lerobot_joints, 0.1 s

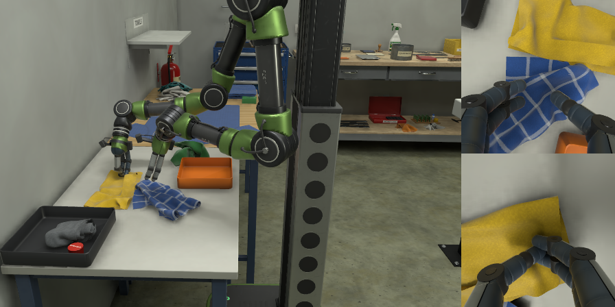R joints 2 13 71 40 -80 92, 555 -167 16, 0 0 -100, -18 -98 0, 0, tips 0 1 142, 12 1 145, -12 3 145. L joints -31 -15 113 25 -57 117, 410 8 99, 34 0 -94, 16 -99 6, 30, tips 0 24 145, 12 -23 147, -12 -23 147. Torso joints 727. Base. Camera 141 1305 686, 0 -93 -37, -100 -1 1
{"right_j1.pos": 1.9, "right_j2.pos": 13.4, "right_j3.pos": 70.7, "right_j4.pos": 40.3, "right_j5.pos": -80.0, "right_j6.pos": 92.4, "right_grip.pos": 0, "right_thumb_x.pos": 0.0, "right_thumb_y.pos": 0.5, "right_thumb_z.pos": 142.3, "right_index_x.pos": 11.5, "right_index_y.pos": 1.0, "right_index_z.pos": 145.3, "right_middle_x.pos": -11.5, "right_middle_y.pos": 3.1, "right_middle_z.pos": 144.7, "left_j1.pos": -30.7, "left_j2.pos": -15.4, "left_j3.pos": 113.1, "left_j4.pos": 25.2, "left_j5.pos": -57.3, "left_j6.pos": 117.4, "left_grip.pos": 24, "left_thumb_x.pos": 0.0, "left_thumb_y.pos": 23.9, "left_thumb_z.pos": 145.4, "left_index_x.pos": 11.5, "left_index_y.pos": -23.2, "left_index_z.pos": 146.9, "left_middle_x.pos": -11.5, "left_middle_y.pos": -23.1, "left_middle_z.pos": 146.8, "t1.pos": 726.8, "forward.pos": 0.0, "left.pos": 0.0, "turn_left.pos": 0.0}

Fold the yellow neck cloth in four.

{"right_j1.pos": 3.2, "right_j2.pos": 12.9, "right_j3.pos": 71.1, "right_j4.pos": 40.2, "right_j5.pos": -80.8, "right_j6.pos": 91.3, "right_grip.pos": 0, "right_thumb_x.pos": 0.0, "right_thumb_y.pos": 14.5, "right_thumb_z.pos": 134.0, "right_index_x.pos": 11.5, "right_index_y.pos": -12.4, "right_index_z.pos": 138.3, "right_middle_x.pos": -11.5, "right_middle_y.pos": -8.9, "right_middle_z.pos": 138.6, "left_j1.pos": -30.7, "left_j2.pos": -15.4, "left_j3.pos": 113.1, "left_j4.pos": 25.2, "left_j5.pos": -57.4, "left_j6.pos": 117.4, "left_grip.pos": 24, "left_thumb_x.pos": 0.0, "left_thumb_y.pos": 23.9, "left_thumb_z.pos": 145.3, "left_index_x.pos": 11.5, "left_index_y.pos": -22.8, "left_index_z.pos": 147.2, "left_middle_x.pos": -11.5, "left_middle_y.pos": -23.3, "left_middle_z.pos": 147.1, "t1.pos": 726.7, "forward.pos": 0.2, "left.pos": 0.0, "turn_left.pos": 0.0}
